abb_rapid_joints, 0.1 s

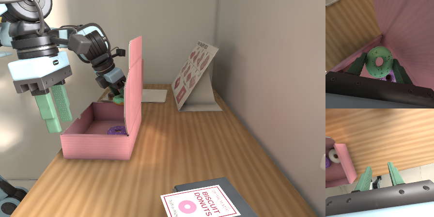R joints 127 56 -92 102 92 -91 49, 529 -313 190, 14 -1 -99, -5 -100 0, 40. L joints 111 12 -87 84 59 -100 108, 592 66 111, 36 28 -89, 62 -78 1, 64. Torso joints 409. Base. Camera 714 -726 368, 2 94 -35, 100 -2 0
T_ROB_R: MoveAbsJ [127.4,56.5,-91.6,102.5,91.6,-90.7,49.0], vmax, fine, tool0;
T_ROB_R: g_MoveTo 40.5;
T_ROB_L: MoveAbsJ [111.3,11.7,-87.1,83.7,59.1,-99.9,107.8], vmax, fine, tool0;
T_ROB_L: g_MoveTo 63.8;
Set_torso [408.8];
Set_base [0.0,0.0,0.0];

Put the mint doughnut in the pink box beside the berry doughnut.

T_ROB_R: MoveAbsJ [127.4,56.4,-91.6,102.4,91.6,-90.7,49.0], vmax, fine, tool0;
T_ROB_L: MoveAbsJ [109.2,11.6,-87.9,82.9,57.4,-98.1,108.2], vmax, fine, tool0;
T_ROB_L: g_MoveTo 62.7;
Set_base [0.0,-0.1,0.0];
